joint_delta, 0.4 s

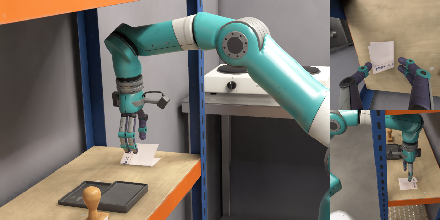R joints 52 40 60 -37 95 -124, 331 -402 1002, -10 -10 -99, 71 69 -14, 53, tips 0 -34 122, 10 33 123, -10 33 123. Torso joints 523. Camera 758 716 1380, -40 -88 -25, -91 42 -4

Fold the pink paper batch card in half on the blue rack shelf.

R535511480549514449501t500500500i500500500m500500500
